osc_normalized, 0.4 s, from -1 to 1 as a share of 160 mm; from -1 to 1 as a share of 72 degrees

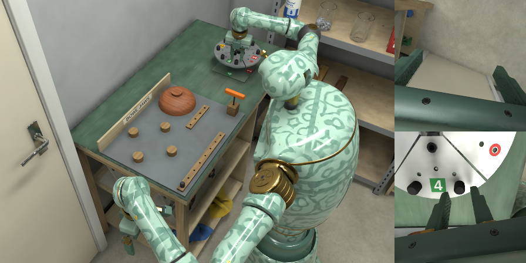R 386 -538 134, 0 -2 -100, -100 0 0, 32. L 422 420 169, -1 0 -100, -1 100 0, 110. Base. Camera 111 871 1178, 21 -65 -74, -94 -33 2

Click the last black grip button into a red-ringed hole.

[0.014, 0.495, 0.221, 0.000, 0.000, 0.000, 0.43, 0.000, 0.000, 0.000, 0.000, 0.000, 0.000, -1.00, 0.000, 0.000, 0.000]
